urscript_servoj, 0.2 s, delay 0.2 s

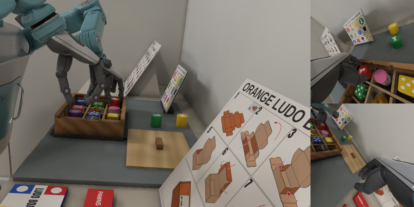R joints 127 84 -75 128 97 -83 26, 456 -320 185, 0 -1 -100, 94 34 0, 22, tips 15 29 124, 21 65 125, 4 65 125. L joints 139 8 -111 108 94 -98 145, 500 70 80, -1 0 -100, -60 -80 0, 8, tips 16 -44 123, 21 -94 125, 5 -40 64. Torso joints 129. Base. Camera 557 -915 347, 10 96 -26, 99 -8 10
servoj([2.2206, 1.4719, -1.3008, 2.2307, 1.6894, -1.4405, 0.4615]) # right
rq_move(198) # right
set_thumb([0.015, 0.029, 0.124]) # right
set_index([0.021, 0.065, 0.125]) # right
set_middle([0.004, 0.065, 0.125]) # right
servoj([2.4181, 0.1423, -1.9313, 1.8847, 1.6491, -1.7103, 2.5329]) # left
rq_move(233) # left
set_thumb([0.016, -0.044, 0.123]) # left
set_index([0.021, -0.094, 0.125]) # left
set_middle([0.005, -0.040, 0.064]) # left
set_torso([0.129])
set_base([0.000, 0.000, 0.0000])

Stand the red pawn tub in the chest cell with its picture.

set_middle([0.004, 0.066, 0.125]) # right
servoj([2.3898, 0.1392, -1.9520, 1.8943, 1.6194, -1.6931, 2.5546]) # left
rq_move(255) # left
set_thumb([0.016, -0.048, 0.121]) # left
set_index([0.021, -0.089, 0.126]) # left
